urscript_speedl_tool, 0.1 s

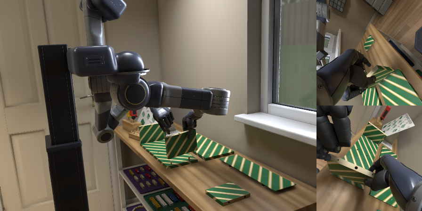R 119 425 1324, -11 99 -5, -39 0 92, 3, tips 15 33 124, 16 57 125, 7 45 63, -10 43 56, -22 41 51. L 14 379 1278, 32 94 14, -39 0 92, 19, tips 15 -23 124, 15 -70 125, 7 -44 74, -10 -41 66, -21 -39 60. Base. Camera 1330, -1 20 98, 100 6 0

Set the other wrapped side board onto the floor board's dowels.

speedl(in_tool([-0.008, 0.009, 0.023, -0.04, 0.18, 0.15]), a=5) # right
rq_move(255) # right
set_thumb([0.000, 0.000, 0.000]) # right
set_index([0.000, 0.000, 0.000]) # right
set_middle([0.000, 0.000, 0.000]) # right
set_ring([0.000, 0.000, 0.000]) # right
set_little([0.000, 0.000, 0.000]) # right
speedl(in_tool([0.018, 0.003, 0.032, -0.05, 0.07, 0.03]), a=5) # left
rq_move(205) # left
set_thumb([0.000, 0.000, 0.000]) # left
set_index([0.000, 0.000, 0.000]) # left
set_middle([0.000, 0.000, 0.000]) # left
set_ring([0.000, 0.000, 0.000]) # left
set_little([0.000, 0.000, 0.000]) # left
set_base([0.000, 0.000, 0.00])
